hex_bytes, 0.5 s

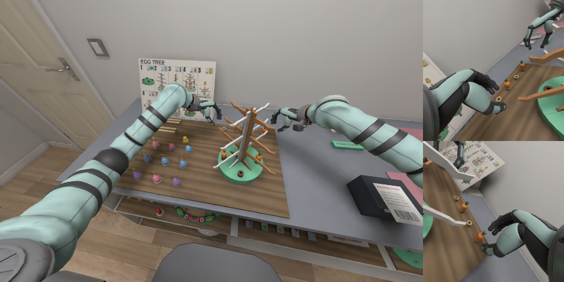R 261 394 437, -15 98 16, -29 -20 94, 29, tips 13 18 104, 20 60 106, 6 60 105. L 10 387 471, 39 90 -16, -60 12 -79, 29, tips 13 -19 105, 20 -60 106, 5 -60 106. Base. Head 10 41. Camera 518, -2 74 67, 100 2 0

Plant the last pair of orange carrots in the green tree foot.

7B4A03ABA859709792A488008008008008008008008008008323FCB668479418DAA5C800800800800800800800800800800800800800800
